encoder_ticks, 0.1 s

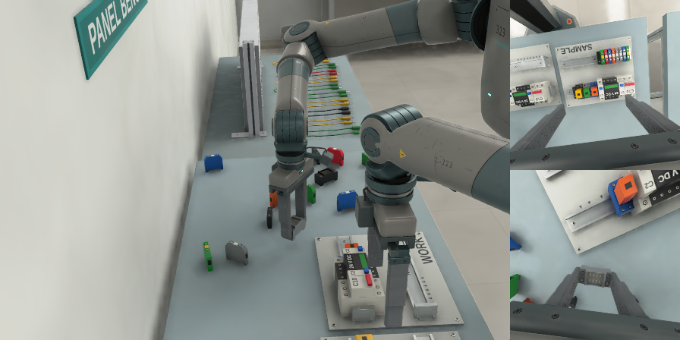R joints 73 42 -99 112 -110 77 -63, 517 -196 64, 0 0 -100, 68 73 0, 61. L joints 96 56 -100 127 89 -84 60, 483 275 247, 0 0 -100, 17 98 0, 128. Torso joints 855. Base. Camera 766 928 834, -13 -87 -47, -98 18 -6
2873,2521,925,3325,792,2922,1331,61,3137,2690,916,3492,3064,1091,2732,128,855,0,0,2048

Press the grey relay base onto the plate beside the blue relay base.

2806,2487,998,3416,747,3016,1727,51,3138,2691,916,3491,3064,1091,2732,128,855,0,0,2048
